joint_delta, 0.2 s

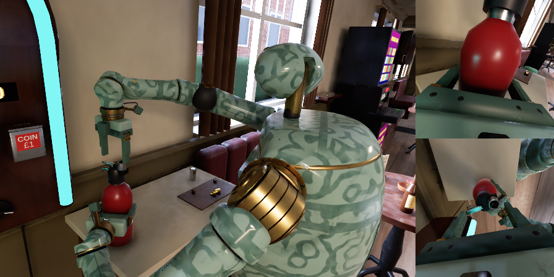R joints 113 -8 -101 43 -108 116 -69, 547 35 312, 1 -2 -100, -99 16 -1, 84. L joints 42 29 -56 77 -40 38 -116, 550 28 123, 37 -93 0, -93 -37 0, 93. Torso joints 384. Base. Camera 3 649 647, 35 -88 -32, -92 -38 6

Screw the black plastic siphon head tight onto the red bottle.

R506497481498525489208500 L499500501499500501498490 B500500500
